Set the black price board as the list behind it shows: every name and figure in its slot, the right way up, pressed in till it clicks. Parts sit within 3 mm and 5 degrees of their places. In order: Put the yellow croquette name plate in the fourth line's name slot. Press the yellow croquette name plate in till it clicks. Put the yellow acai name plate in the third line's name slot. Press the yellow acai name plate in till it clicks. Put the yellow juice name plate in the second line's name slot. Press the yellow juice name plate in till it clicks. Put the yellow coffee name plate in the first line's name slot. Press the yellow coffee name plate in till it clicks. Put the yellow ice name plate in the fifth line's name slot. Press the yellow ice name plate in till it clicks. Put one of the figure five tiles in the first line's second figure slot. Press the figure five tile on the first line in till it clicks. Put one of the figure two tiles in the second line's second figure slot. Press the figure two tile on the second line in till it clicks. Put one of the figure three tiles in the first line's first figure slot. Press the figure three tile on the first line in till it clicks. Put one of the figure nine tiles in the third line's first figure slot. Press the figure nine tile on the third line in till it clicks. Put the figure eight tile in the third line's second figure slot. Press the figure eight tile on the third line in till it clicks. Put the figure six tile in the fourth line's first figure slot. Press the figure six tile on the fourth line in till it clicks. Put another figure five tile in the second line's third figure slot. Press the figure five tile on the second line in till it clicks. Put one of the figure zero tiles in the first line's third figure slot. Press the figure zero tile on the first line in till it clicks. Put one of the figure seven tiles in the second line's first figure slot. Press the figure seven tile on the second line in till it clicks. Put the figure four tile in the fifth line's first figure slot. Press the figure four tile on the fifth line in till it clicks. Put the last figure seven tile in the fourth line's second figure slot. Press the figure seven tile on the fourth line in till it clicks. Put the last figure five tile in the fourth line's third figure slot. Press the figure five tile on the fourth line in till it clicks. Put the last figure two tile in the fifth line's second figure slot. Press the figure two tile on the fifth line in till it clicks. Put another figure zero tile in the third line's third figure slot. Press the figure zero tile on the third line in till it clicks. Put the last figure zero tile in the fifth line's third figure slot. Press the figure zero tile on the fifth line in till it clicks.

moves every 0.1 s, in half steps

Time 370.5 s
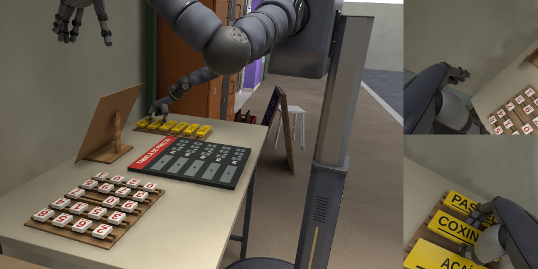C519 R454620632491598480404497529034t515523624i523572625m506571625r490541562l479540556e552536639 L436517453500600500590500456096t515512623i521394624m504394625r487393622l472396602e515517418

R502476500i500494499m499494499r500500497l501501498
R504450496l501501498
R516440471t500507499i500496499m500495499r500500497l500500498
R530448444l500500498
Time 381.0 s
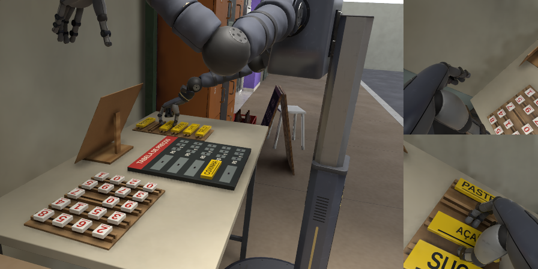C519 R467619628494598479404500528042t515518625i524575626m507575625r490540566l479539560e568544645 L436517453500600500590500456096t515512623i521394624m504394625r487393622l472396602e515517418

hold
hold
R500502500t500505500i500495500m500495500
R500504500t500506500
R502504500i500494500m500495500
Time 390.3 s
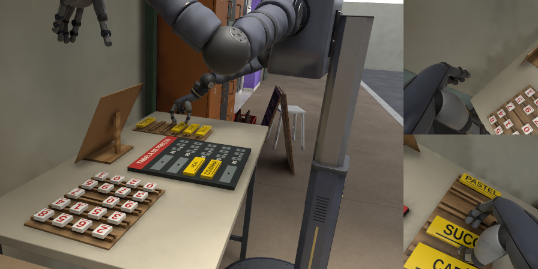C519 R482614624494598479404500528042t515518624i524575625m506575626r490540566l478539559e580540654 L436517453500600500590500456096t515512623i521394624m504394625r487393622l472396602e515517418

hold
R500500500
R500502500
R498514500
R498526500
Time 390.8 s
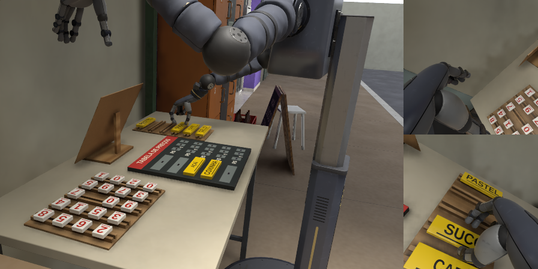C519 R481616624494598479404500528042t515518624i524575625m506575626r490540566l478539559e579540654 L436517453500600500590500456096t515512623i521394624m504394625r487393622l472396602e515517418

R498528500
R500522502
hold
R500502500
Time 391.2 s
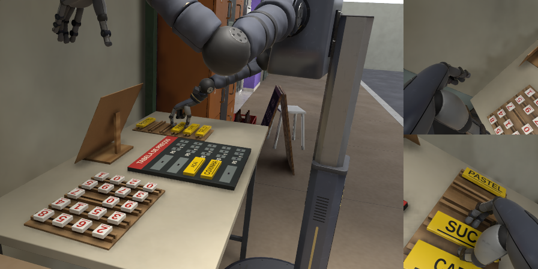C519 R481619624494598479404500528042t515518624i524575625m506575626r490540566l478539559e579542652 L436517453500600500590500456096t515512623i521394624m504394625r487393622l472396602e515517418

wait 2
R500502500t500505500i500495500m500495500
R500504500
R500504500i500495500m500494500
R502498500t500501500i500499500m500499500
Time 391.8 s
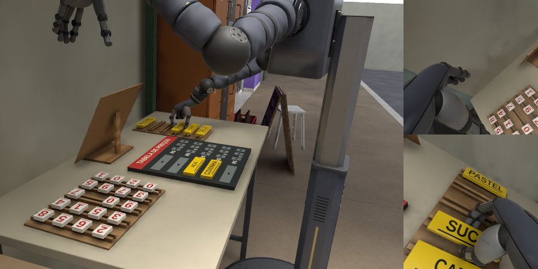C519 R481620624494598479404500528035t515521625i524571626m506571626r490540566l478539559e578542652 L436517453500600500590500456096t515512623i521394624m504394625r487393622l472396602e515517418

R502474500t500505499i499498499m500498499r500500499e501482514
R502448496t501510498i499496499m500496498r500500497l501500498
R501440466t501512498i499495499m500495498
R505450433r500500497l501501497
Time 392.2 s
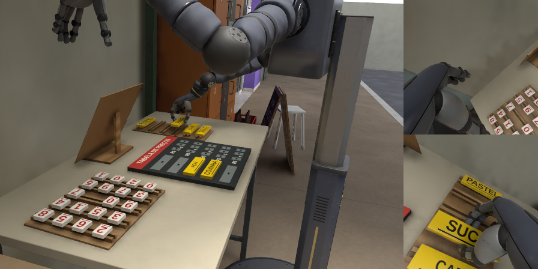C519 R481611622494598479404500528034t515522624i524571625m506571625r490540564l479539558e579539654 L436517453500600500590500456096t515512623i521394624m504394625r487393622l472396602e515517418

R505470409t501511498i500494499m500494498r500500497
R504486397r500500497l500500498
R506498391r500500497l500500498e473532464
R508502393e469530458
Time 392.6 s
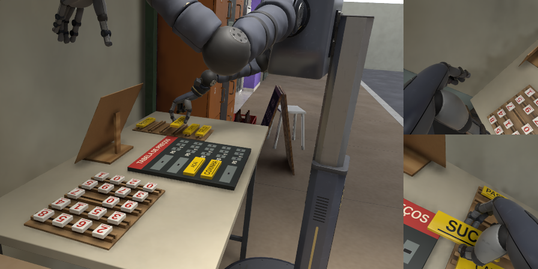C519 R482607600493598479404500528033t515522624i524571625m507571625r490540560l479540555e575545649 L436517453500600500590500456096t515512623i521394624m504394625r487393622l472396602e515517418

R508502393r500501497l500501498
R508500391
R508502391
R508502393r500501498l500501498e465530438
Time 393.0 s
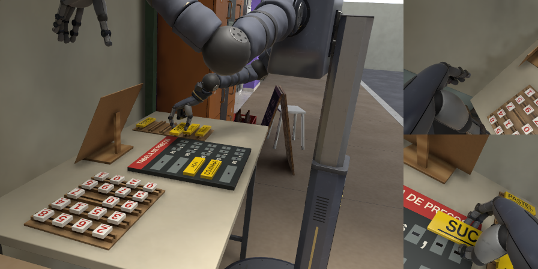C519 R484607576494598479404500528033t515522624i524571625m507571625r490541558l478541553e568553637 L436517453500600500590500456096t515512623i521394624m504394625r487393622l472396602e515517418

R508502393500498500500e465526436
R506500393e467526430
R508502393r499502499e468524424
R508500393e472520420
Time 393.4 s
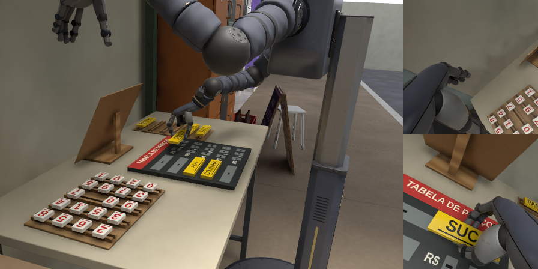C519 R485608553494598479404500527033t515522624i524571625m507571625r490542556l478542551e561558621 L436517453500600500590500456096t515512623i521394624m504394625r487393622l472396602e515517418

R508500393e473518416
R508502393e475514414
R508506393e479510411
R506510401e485506413
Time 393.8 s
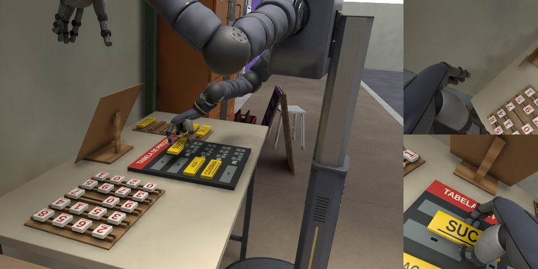C519 R487609529494598479404500527033t515522624i524571625m507571625r490543556l478542551e556561602 L436517453500600500590500456096t515512623i521394624m504394625r487393622l472396602e515517418

R505524429e495506434
R503534460e501504460
R503524486
R502508498
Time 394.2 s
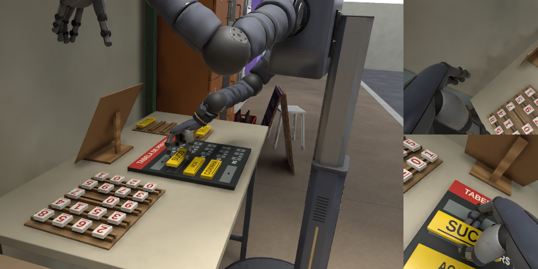C519 R488614518494598479404500527033t515522624i524571625m507571625r490543556l478542551e555562592 L436517453500600500590500456096t515512623i521394624m504394625r487393622l472396602e515517418

hold
hold
R500506500
R498512500
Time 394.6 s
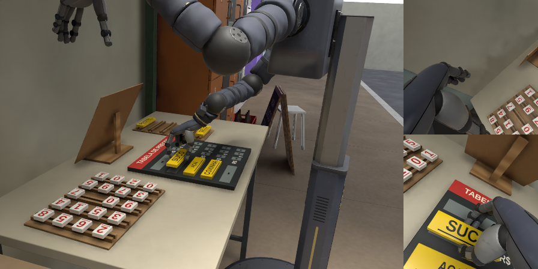C519 R488615518494598479404500527033t515522624i524571625m507571625r490543556l478542551e555562592 L436517453500600500590500456096t515512623i521394624m504394625r487393622l472396602e515517418

R498514500
R500512502
R502512500
R500510500
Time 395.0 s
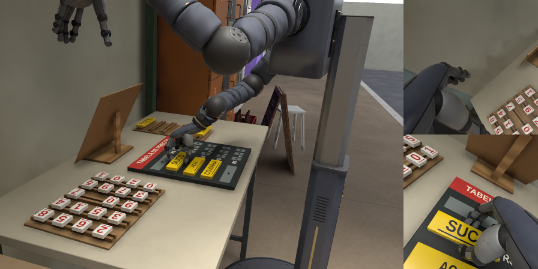C519 R487618518494598479404500527033t515522624i524571625m507571625r490543556l478542551e556563591 L436517453500600500590500456096t515512623i521394624m504394625r487393622l472396602e515517418

R500506500
hold
hold
hold
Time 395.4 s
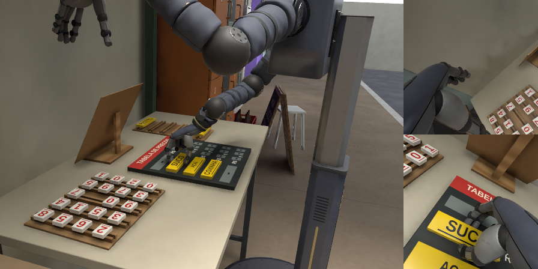C519 R487619518494598479404500527033t515522624i524570625m507571625r490543556l478542551e556563591 L436517453500600500590500456096t515512623i521394624m504394625r487393622l472396602e515517418

Rt500506499i500497500m500497500
Rt500501500i500500501m500499500
Rt500498500i500501500m500501500
Rt500497500i500503499m500503499
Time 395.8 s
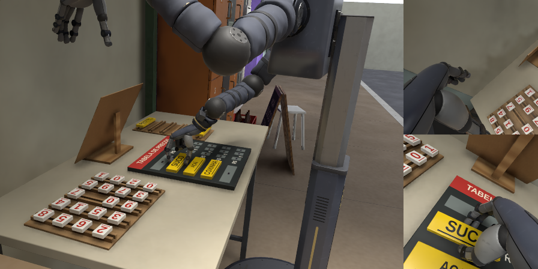C519 R487619518494598479404500527036t515520624i524571626m507571626r490543556l478542551e556563591 L436517453500600500590500456096t515512623i521394624m504394625r487393622l472396602e515517418

Rt500497500
hold
Rt500499500i500502500m500502500r500499502l500500502
Rr500498506l501498505
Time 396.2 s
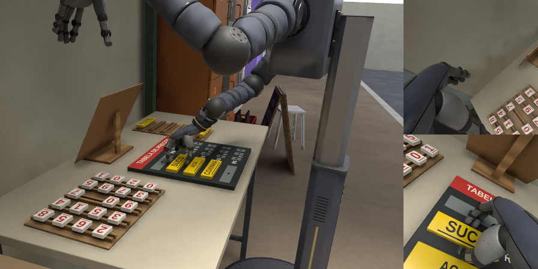C519 R487618518494598479404500527042t515518624i524575625m507575625r490542557l478542552e556563591 L436517453500600500590500456096t515512623i521394624m504394625r487393622l472396602e515517418

Rr500499504l500499503
Ri499500500r500497504l501498505
R500490500r500498504
R500474500
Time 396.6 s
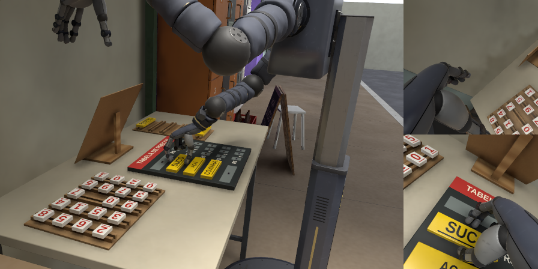C519 R487617518494598479404500527042t515518624i524575625m507575625r490539563l479539558e556563591 L436517453500600500590500456096t515512623i521394624m504394625r487393622l472396602e515517418

R488470505500500506500l500500502
R467482511503500516500r500500502
R463502511505500516500r500501502
R478518506503500510500e494496496
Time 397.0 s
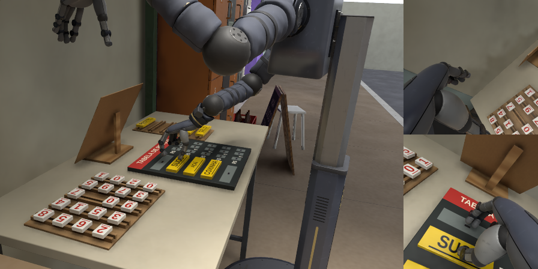C519 R481615520485597481404491527042t515518624i523575625m507575625r490540566l478539559e555562591 L436517453500600500590500456096t515512623i521394624m504394625r487393622l472396602e515517418

R494528502e496498498
R502530502e496498498
R502536504t501501500e500500496
Rt502500501
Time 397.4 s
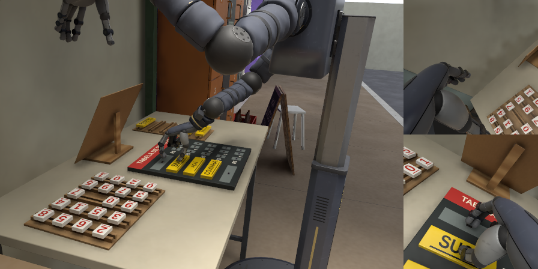C519 R481616519485597480404490527040t514520623i523575625m507575625r490540566l478539559e553561591 L437516454500600500590500456096t515512623i521394624m504394625r487393622l472396602e515517418

hold
R496532504t502498502
hold
R498518506t503498502
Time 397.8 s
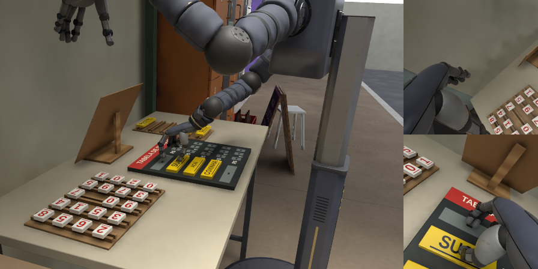C519 R481616519486597480404491527040t514520624i523575625m507575625r490540566l478539559e553560592 L437517453500600500590500456096t515512623i521394624m504394625r487393622l472396602e515517418

R498492506
R499468518t502497501
R503450544500500502500t500499500e498492554
R512456573500500500500t499500499e504490578
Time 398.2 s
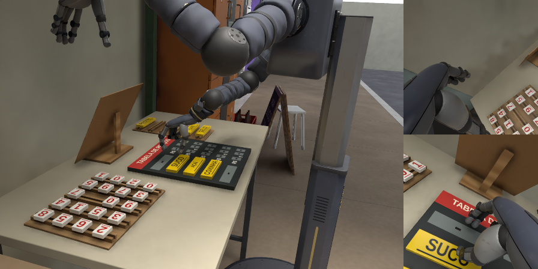C519 R481609526485597481404491527043t516517625i523575625m507575625r490540566l478539559e553560598 L435518453500600500590500456096t515512623i521394624m504394625r487393622l472396602e515517418

R517474595500500498500e517492589
R516490603t499501499e527492592
R512498603500500496500e533488590
R512502601e537486585
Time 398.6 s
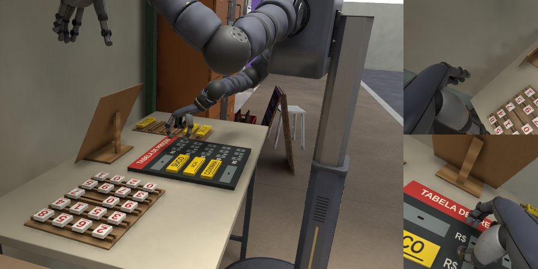C519 R485607549487597481404493527042t515518624i523575625m507575625r490540566l478539559e558558617 L436517453500600500590500456096t515512623i521394624m504394625r487393622l472396602e515517418

R514502601498500496500e538482583
R516502603e540476581
R516500603500500498500e542472577
R514500603500502498500e544470571
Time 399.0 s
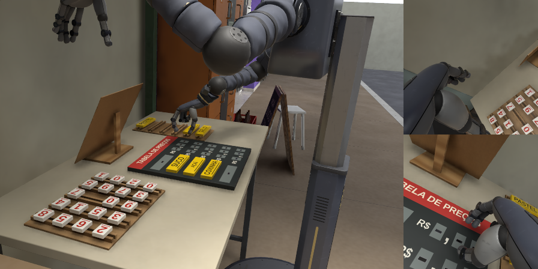C519 R488607571489597480404495527041t515519624i523575625m507575625r490540566l478539559e567553635 L436517453500600500590500456096t515512623i521394624m504394625r487393622l472396602e515517418

R514502603500502496500e545466567
R514502601500500496500e545462563
R514500601e545460559
R514500603498500496500
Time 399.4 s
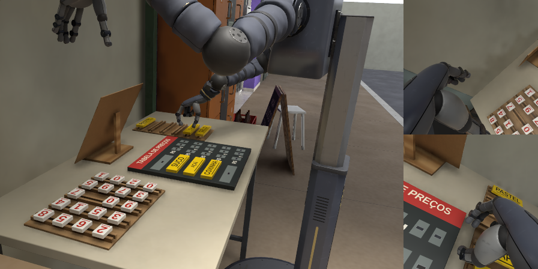C519 R492607594491598480404497528041t515519624i523575625m507575625r490540566l478539559e577545649 L436517453500600500590500456096t515512623i521394624m504394625r487393622l472396602e515517418

R514500603
R514504603
R514510599500500498500
R512522581500500496500
